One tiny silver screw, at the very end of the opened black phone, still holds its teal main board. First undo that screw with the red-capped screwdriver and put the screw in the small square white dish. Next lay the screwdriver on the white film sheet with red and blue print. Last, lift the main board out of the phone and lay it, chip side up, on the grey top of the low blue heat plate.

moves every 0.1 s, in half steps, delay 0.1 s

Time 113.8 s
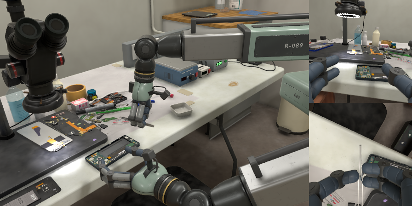C527 R486612429488599493460489409004t500489630i512510631m488510631e518550432 L474608384425500566566500575069t500544644i512457645m488457645e543597344

R435492450478588504500
R434492448476588503500
R434492448475588501500
R434492448472586501500
R434492448470586500500
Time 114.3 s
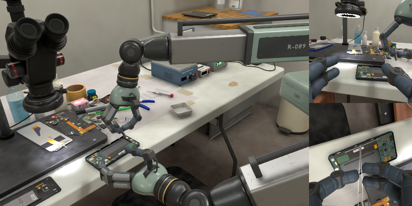C527 R470610418479597488413475457004t500489630i512510631m488510631e509550426 L474608384425500566566500575069t500544644i512457645m488457645e543597344

R435492450469586499500
R435492450467586497500
R434492448466584496500
R434492448466582496500
R432492450464582495500
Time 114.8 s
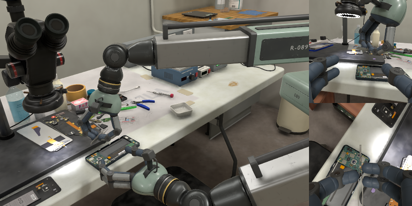C527 R455609406470594482407475525004t500489630i512510631m488510631e499551419 L474608384425500566566500575069t500544644i512457645m488457645e543597344

R435492450463582493500
R438494452463578493500
R444498458464568495500
R463508469474548496500
R481518483486526498500
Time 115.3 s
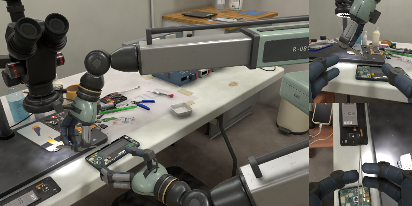C527 R440608394461589477441496581004t500489630i512510631m488510631e488553411 L474608384425500566566500575069t500544644i512457645m488457645e543597344

R495526493
R499528499
R500526500
R500522500
R501518501
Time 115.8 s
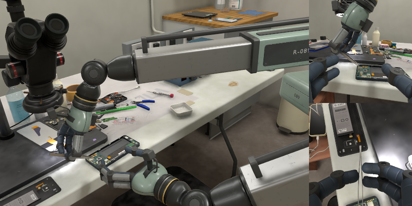C527 R438613393460589476448500585004t500489630i512510631m488510631e487557410 L474608384425500566566500575069t500544644i512457645m488457645e543597344

R501510501
R501504501
hold
hold
hold
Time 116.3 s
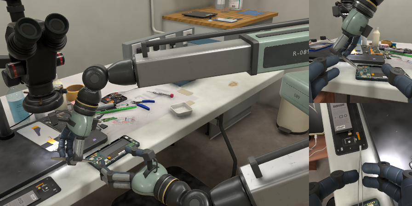C527 R438616393460588476447499585004t500489630i512510631m488510631e487559411 L474608384425500566566500575069t500544644i512457645m488457645e543597344

R501498499
hold
R503500497
R504502496
R506504497
R504504498
R503504500
hold
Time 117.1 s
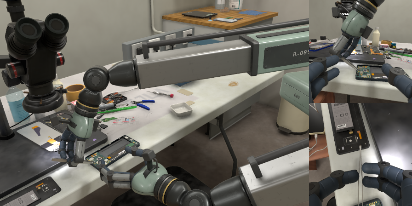C527 R439617392460588476447499585004t500489630i512510631m488510631e488560410 L474608384425500566566500575069t500544644i512457645m488457645e543597344

hold
hold
R500500500t500501499i500499499m500499499
R499500499t500502498i500498498m500498498
R499500499
R499500499t500503499i500497499m500497499
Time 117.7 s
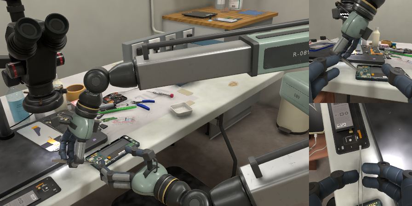C527 R439617392460588476447499585003t500490629i512510630m488509630e488561410 L474608384425500566566500575069t500544644i512457645m488457645e543597344

hold
R500500500m500498500
hold
Rm500498499
Rt500503498
